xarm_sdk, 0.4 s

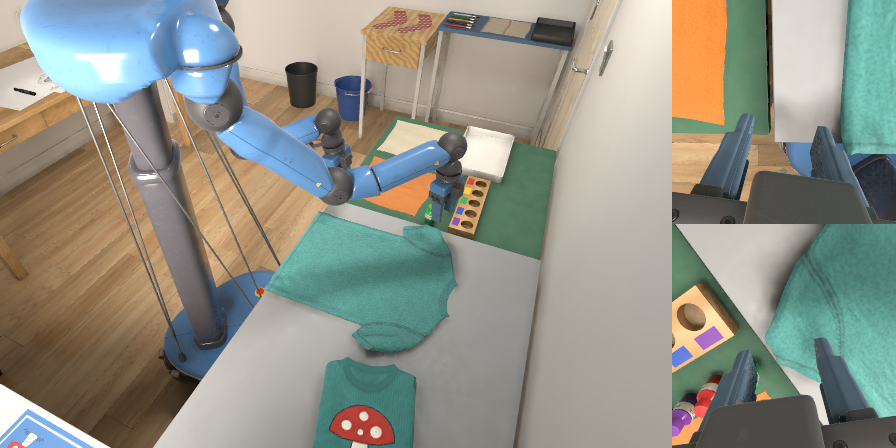R 655 -184 115, 6 -3 -100, -85 -53 -3, 51. L 405 38 93, 19 -7 -98, -73 -68 -9, 50. Base. Camera 149 -1053 958, 16 71 -68, 98 -21 1
right.set_servo_cartesian([655.2, -184.0, 115.0, -178.2, -3.3, -58.0])
right.set_gripper_position(461)
left.set_servo_cartesian([405.1, 37.8, 92.8, -174.8, -10.3, -48.2])
left.set_gripper_position(453)
base.move(0.0, 0.0, 0.0)

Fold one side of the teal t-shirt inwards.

right.set_servo_cartesian([658.7, -188.3, 97.9, -178.5, -1.3, -74.5])
left.set_servo_cartesian([377.0, 15.2, 82.1, -177.5, -8.7, -42.0])
base.move(0.0, -0.2, 0.0)
